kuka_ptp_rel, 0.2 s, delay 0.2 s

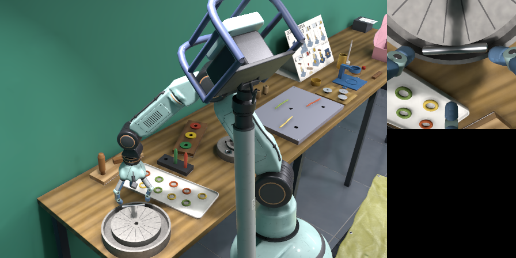R joints -29 21 109 -6 42 9, 389 220 80, 0 0 -100, 91 40 0, 91, tips 0 -54 147, 46 27 147, -46 27 147. Torso joints 261. Base. Camera -550 981 1140, 55 -63 -54, -73 -68 4

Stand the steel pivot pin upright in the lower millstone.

PTP_REL {A1 0.79, A2 -0.59, A3 2.15, A4 2.17, A5 -4.06, A6 -3.54}
GRIP(114.5)
